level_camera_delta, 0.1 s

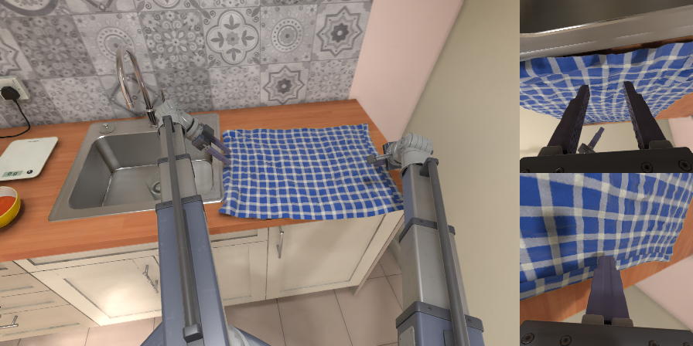R 401 654 688, 1 80 60, -11 -59 80, 0. L -111 645 710, 65 76 4, -7 0 100, 45. Camera 1610, 0 72 70, 100 0 0

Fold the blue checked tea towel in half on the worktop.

R500501494499500500500 L501503499500500503500
